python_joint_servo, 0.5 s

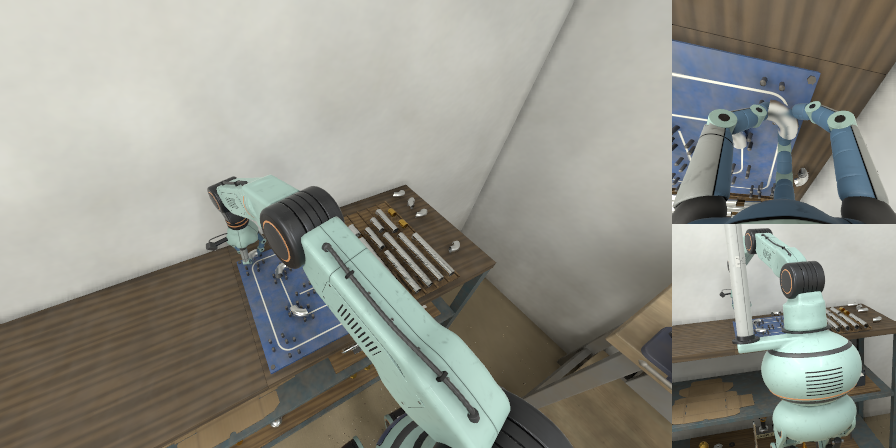R joints -15 59 51 -2 62 34, 632 180 857, 0 0 -100, 95 -31 0, 25, tips 0 -21 146, 16 10 146, -19 12 147. Torso joints 276. Base. Camera 45 173 1528, 63 -32 -71, -45 -89 0
arm.servo_j([-0.268, 1.029, 0.896, -0.038, 1.085, 0.599])
arm.gripper.move(0.025)
arm.move_thumb(0.000, -0.021, 0.146)
arm.move_index(0.016, 0.010, 0.146)
arm.move_middle(-0.019, 0.012, 0.147)
torso.move(0.276)
base.move(0.000, 0.000, 0.000)

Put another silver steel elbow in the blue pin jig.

arm.servo_j([-0.267, 1.049, 0.891, -0.039, 1.071, 0.536])
arm.gripper.move(0.011)
arm.move_thumb(0.000, -0.012, 0.143)
arm.move_index(0.008, 0.005, 0.142)
arm.move_middle(-0.007, 0.004, 0.141)
